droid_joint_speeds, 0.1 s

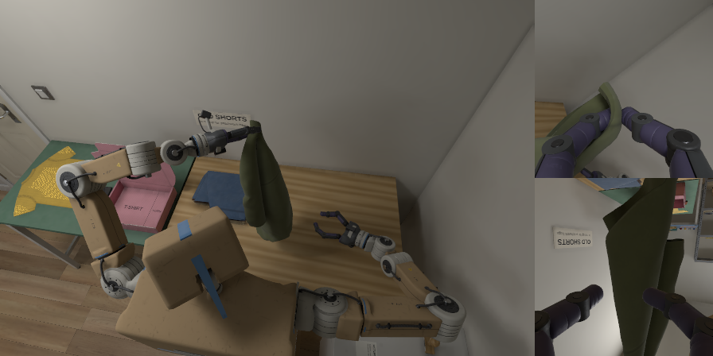R joints 61 86 -91 114 7 37 -23, 382 -255 1155, 40 91 -12, -91 41 1, 36, tips 0 -27 145, 0 25 145. L joints 139 29 -86 104 -38 -4 -77, 424 -32 1545, 60 -78 -16, -39 -46 79, 0, tips 0 4 146, 0 -11 147. Torso joints 615. Base. Camera -173 -202 2144, 58 14 -80, 18 -98 -5

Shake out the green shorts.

[-0.25, -0.31, -0.08, -0.39, 0.51, 0.38, 0.05, 0.64, 0.000, 0.000, 0.000, 0.000, 0.000, 0.000, -0.09, 0.09, 0.03, -0.06, 0.19, 0.22, -0.34, 1.00, 0.000, 0.000, 0.000, 0.000, 0.000, 0.000, 0.000, 0.000, 0.000, 0.00]
